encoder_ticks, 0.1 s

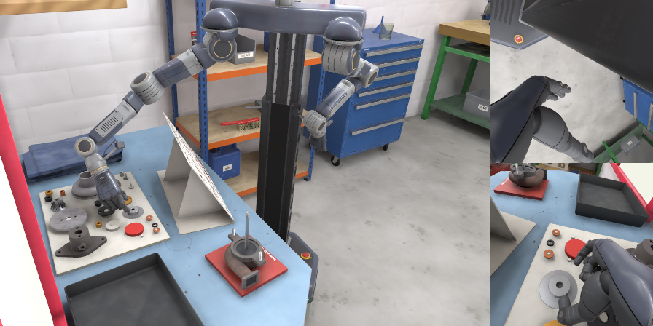R joints 59 60 -96 24 129 -73 -78, 469 -408 48, -24 36 -90, 81 59 2, 36, tips 16 12 112, 15 82 113, 6 44 74, -10 40 66, -22 39 60. L joints -17 -63 -17 120 0 -103 0, -147 184 133, -91 39 -14, -2 29 96, 96, tips 15 12 123, 21 -106 124, 4 -106 125, -13 -107 122, -28 -104 102. Torso joints 657. Base. Camera 1426 254 869, -84 -22 -50, -27 96 3
2716,2727,959,2322,3514,1214,1159,36,16,12,112,15,82,113,6,44,74,-10,40,66,-22,39,60,1852,1334,1853,3415,2043,874,2051,96,15,12,123,21,-106,124,4,-106,125,-13,-107,122,-28,-104,102,657,0,0,2048

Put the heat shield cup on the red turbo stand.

2715,2721,961,2319,3511,1216,1155,37,16,11,112,15,82,113,7,43,75,-10,40,66,-21,39,60,1852,1334,1853,3415,2043,874,2051,96,15,12,123,21,-106,124,4,-106,125,-13,-107,122,-28,-104,102,657,0,0,2048
